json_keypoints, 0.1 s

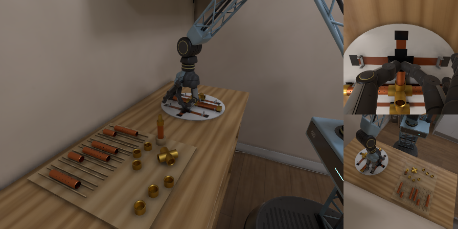R 676 -215 36, 2 0 -100, 96 -28 2, 0, tips 0 -11 176, 30 111 167, 0 9 178, -30 111 168. Base. Camera 498 631 437, 25 -85 -47, -96 -29 1
{"arm": {"points": [674.1, -214.4, 155.7, 666.4, -211.9, 35.6, 685.6, -217.5, 35.9], "thumb": [0.0, -10.9, 175.7], "index": [30.3, 110.6, 167.4], "middle": [0.0, 9.2, 177.6], "ring": [-30.3, 110.6, 167.8]}, "base": [0.0, 0.0, 0.000]}

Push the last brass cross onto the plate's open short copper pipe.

{"arm": {"points": [675.7, -210.7, 158.6, 668.0, -208.2, 38.4, 687.2, -213.9, 38.7], "thumb": [0.0, -9.9, 174.7], "index": [30.3, 110.2, 167.6], "middle": [0.0, 5.9, 176.1], "ring": [-30.3, 110.3, 168.1]}}
